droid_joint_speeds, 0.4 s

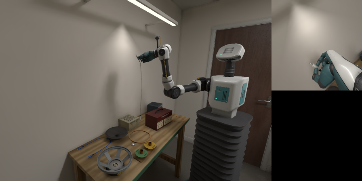R joints 79 10 86 -54 -99 91, 508 -457 682, 83 -44 -35, -47 -88 0, 0, tips 18 36 106, 19 56 108, 7 45 63, -10 43 56, -22 42 50. Torso joints 439. Base. Camera 1095 336 646, -57 -79 -22, -81 59 0

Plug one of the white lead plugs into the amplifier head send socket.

[0.00, 0.00, 0.00, 0.00, 0.00, 0.00, 1.00, 0.000, 0.000, 0.000, 0.000, 0.000, 0.000, 0.000, 0.000, 0.000, 0.000, 0.000, 0.000, 0.000, 0.000, 0.000, 0.000, 0.000, 0.000, 0.000]
